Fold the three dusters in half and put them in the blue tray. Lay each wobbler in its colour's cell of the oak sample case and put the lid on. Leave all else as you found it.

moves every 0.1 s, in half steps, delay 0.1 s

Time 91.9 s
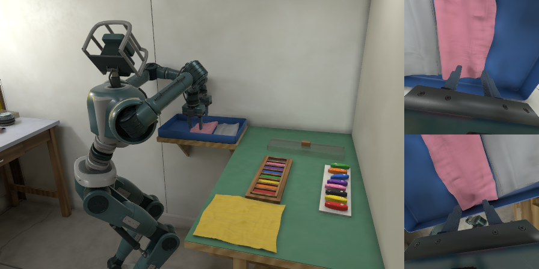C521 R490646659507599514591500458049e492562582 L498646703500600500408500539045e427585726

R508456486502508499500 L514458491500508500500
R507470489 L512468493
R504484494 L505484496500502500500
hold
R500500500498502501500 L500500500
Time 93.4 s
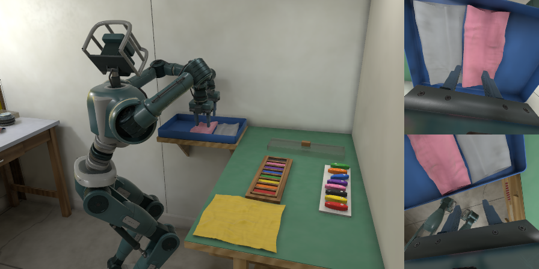C521 R501639638506599515592500462049e496558562 L508639683499600500406499535048e439581716

R539500421500490500500 L535500421499492498500
R531500435500492500500 L529500436499492498500
R521500454498494501500 L519500454500494500500
R512500476 L511500477e513494478
L504500492
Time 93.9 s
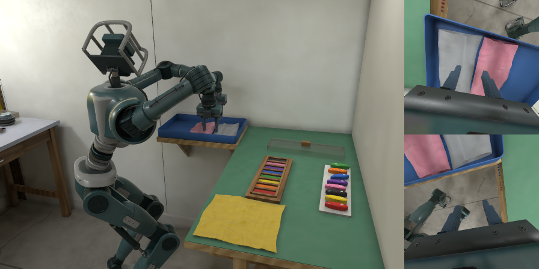C521 R509639621504599515595501469049e498561542 L516639666499600500404499529048e451580703

hold
hold
hold
B499498500
B498495499
B497492499
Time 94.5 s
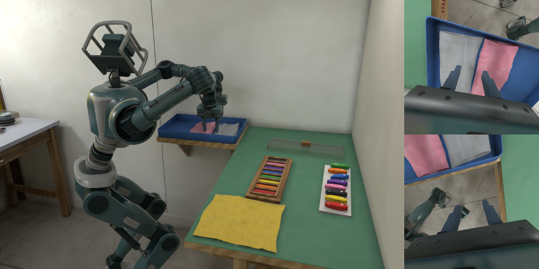C521 R509639621505599515595500469049e497561541 L516639666499600500404499529048e451580702

B496489498
B495487498
B495485498
B494483497
B493480497
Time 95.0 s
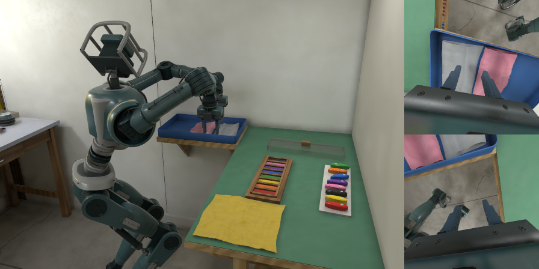C521 R509639614505599515595500468049e497561535 L516639659499600500404499529048e452580696

B492478497
B491476496
B490474495
B489471496
B489470496
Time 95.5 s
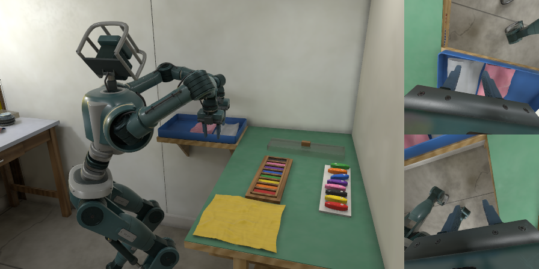C521 R510639599505599515594500467049e497561520 L517639644499600500405499531048e453580682

B488468495
B488467494
B487465495
B487464495
B486463494
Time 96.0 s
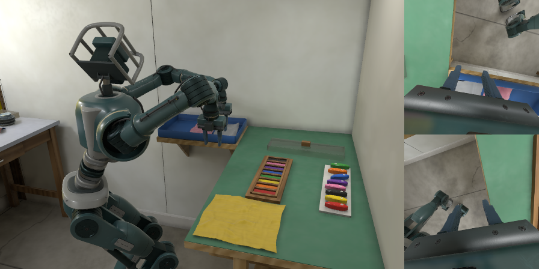C521 R510639579505599515594500465049e495561500 L519639623499600500405499533048e455580662

B486462494
B485461494
B485461494
B485460493
B485460494
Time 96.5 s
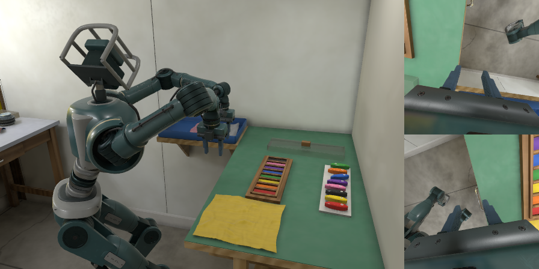C521 R509639551505599515593500463049e493561470 L519639596499600500406499535048e457580634

B485460494
B485460494
B485460493
B485460494
B486460494
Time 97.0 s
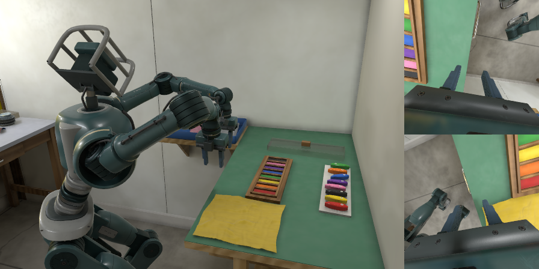C521 R509639526506599514592500460049e490561445 L520639570499600500407499537048e458580610

B486461494
B486463494
B486464494
B487465494
B488466495
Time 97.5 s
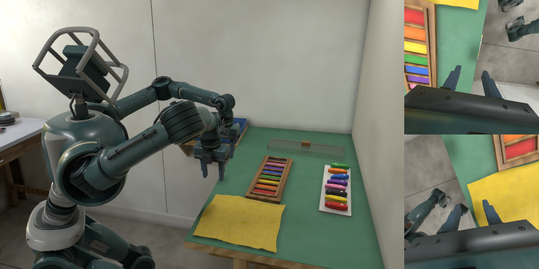C521 R507639504506599514591500459049e488561426 L519639548499600500408499539048e459580591

B488467495
B488469495
B489471496
B490473496
B491475496
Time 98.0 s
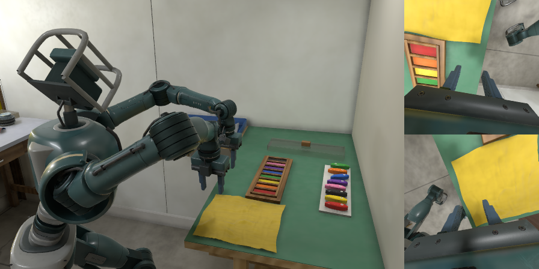C521 R506639483506599514590500457049e485561406 L518639527499600500409499541048e459580572

B492477496
B492479497
B493482497
B494484498
B495486498
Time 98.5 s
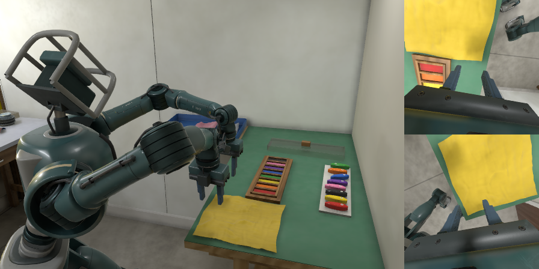C521 R505639468507599514590500456049e482561390 L518639512499600500409499542048e459580556

B496489498
B497492498
B498494499
B499496500
hold
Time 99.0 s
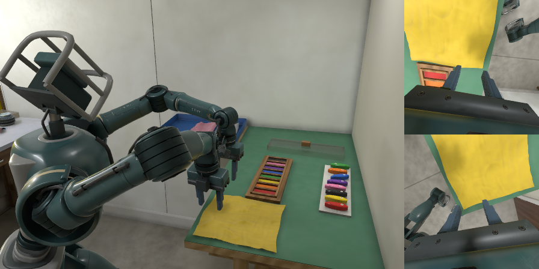C521 R504639463507599514589500455049e481561386 L517639506499600500409499542048e459580552

hold
R497510499 L497510499
R495522498 L495522498
R490536497 L494536496
R489544498 L492546495
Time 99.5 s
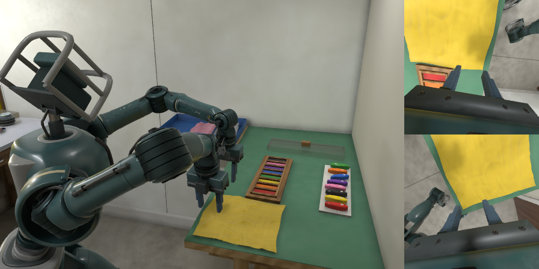C521 R504641462507599514589500455049e482562385 L517641505499600500409499542048e459581552

R488548496 L492550495499498498500
R490546497 L492548496
R493542498 L492542496
R496536500 L497536497
R497532499e515526499 L499532498
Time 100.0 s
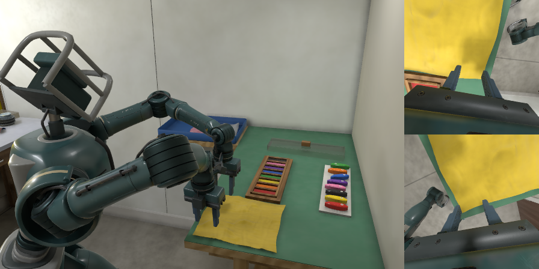C521 R501654461507599514589500455049e485567387 L515654504500600500409500542048e460587553

R499530498e514530497 L500530500
R500526500 L500526500
R500518500 L498518501
L500508500
R500502500 L500502500
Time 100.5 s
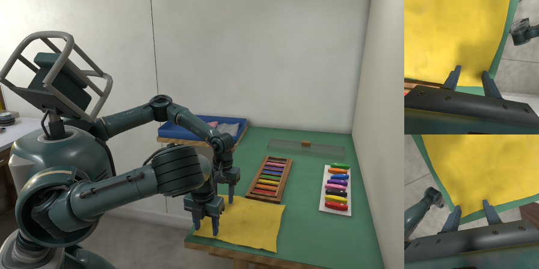C521 R501661461507599514589500455049e487571388 L515661504500600500409500542048e461589553

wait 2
L500500500
R500502500 L500502500
R500506500 L500506500
R500508500 L500508500
R502508499 L500506500
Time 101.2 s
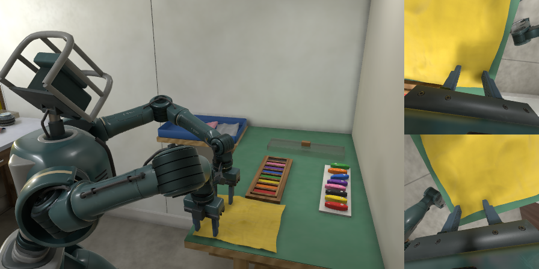C521 R501662461507599514589500455049e488572388 L515662504500600500409500542048e461590553

R501508497 L500506500
R499506498 L500506500
R500500500 L500500500
R500500500500500500500
hold
hold
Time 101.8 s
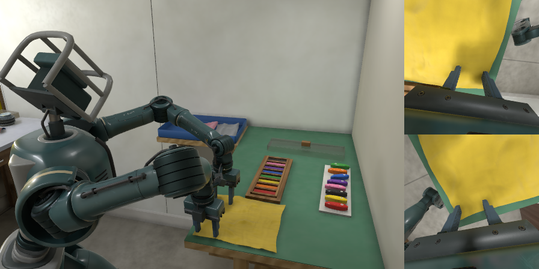C521 R501663461507599514589500455049e488572388 L515662504500600500409500542048e461590553

hold
hold
hold
R500502500 L500502500
R500504500 L499504498
R500506500 L499506498
R500508500 L500508500
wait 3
R500506500500500500493 L499508498500500500495
hold
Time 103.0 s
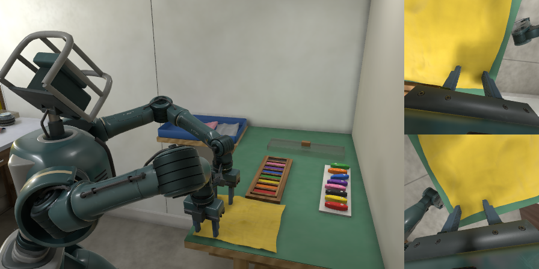C521 R501663461508599514589499455049e488572388 L515662504500600500409500542047e461591553

R500506500501500502492 L502508499
R500508500501500502490
R500508500500500500495 L502508499500500500490
L502508499500500500490
R500506500499500503495 L502508499498500501494
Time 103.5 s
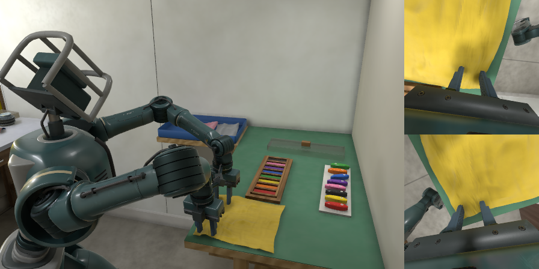C521 R501663461508599514589499455036e488572388 L515662504500600500409500542035e461591553

hold
R500508500500500500494 L500506500500500500500
L500508500
R497506499501500502495 L502508499500500500495
hold
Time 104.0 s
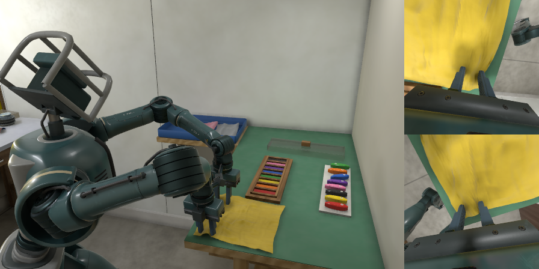C521 R501663461508599514589499455026e488572388 L515662504500600500409500542026e461591553

R500508500500500500497
hold
R500508500501500502496 L500508500500500500494
hold
R499508498498500501497
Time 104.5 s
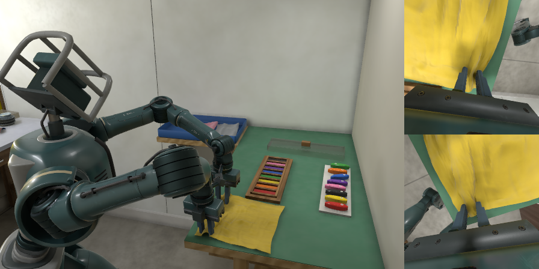C521 R501663461508599514589500455020e488572388 L515662504500600500409500541020e461591553

R499508498498500501500
R500508500501500502495 L502508499500500500490
R500508500501500502500 L502508499500500500490
R500508500500500500493 L502508499500500500494
R500506500500500500493 L500508500500500500495
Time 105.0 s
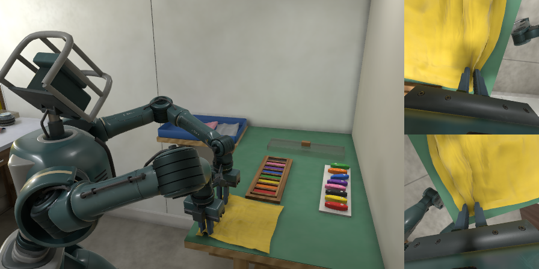C521 R501663461508599514589499455005e488572388 L515662504500600500409500541003e461591552

R499508498
R499508498498500501495
hold
hold
hold
